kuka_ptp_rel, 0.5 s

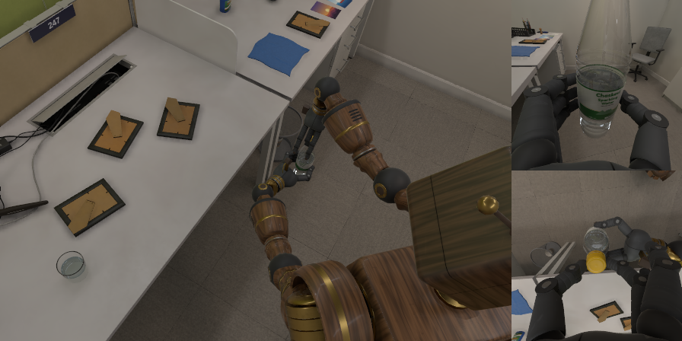R joints 62 -18 42 -9 -105 -121, 714 -42 1005, 0 0 -100, -70 71 0, 24, tips 0 -22 144, 23 77 146, 0 19 146, -23 77 146. L joints 29 -7 45 85 -52 -13, 714 -39 862, 53 -84 -14, -85 -53 0, 53, tips 0 39 145, 23 -32 146, 0 -32 146, -23 -32 146. Torso joints 798. Camera -78 470 2086, 53 -22 -82, -25 -96 9

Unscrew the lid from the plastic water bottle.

R: PTP_REL {A1 -0.03, A2 -0.03, A3 0.31, A4 0.04, A5 -0.28, A6 -43.60}
R: GRIP(9.1)
L: GRIP(38.1)
